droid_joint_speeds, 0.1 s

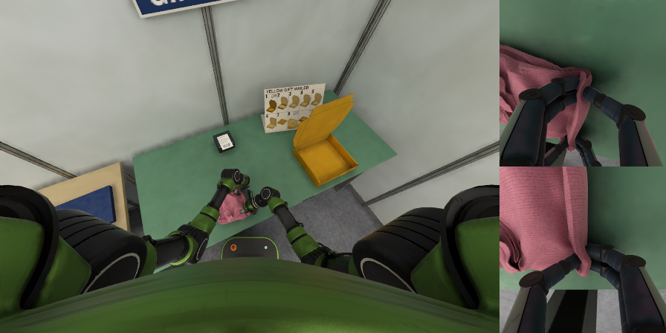R joints -25 -9 82 53 -72 78, 322 9 25, 0 18 -98, 32 -93 -18, 3, tips 0 -9 141, 12 11 145, -12 11 144. L joints -20 2 74 26 -58 128, 438 56 26, -13 12 -98, 45 -88 -17, 2, tips 0 8 141, 12 -12 144, -12 -11 144. Torso joints 806. Base. Head 0 62. Camera 97 0 993, 47 0 -88, 0 -100 0

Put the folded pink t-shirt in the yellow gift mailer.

[-0.09, -0.08, 0.33, -0.10, -0.09, 0.19, 1.00, 0.000, 0.000, 0.000, 0.000, 0.000, 0.000, 0.000, 0.000, 0.000, 0.07, -0.11, 0.35, 0.06, -0.18, -0.01, 1.00, 0.000, 0.000, 0.000, 0.000, 0.000, 0.000, 0.000, 0.000, 0.000, 0.001, 0.000, 0.000, 0.00, 0.00, 0.00]
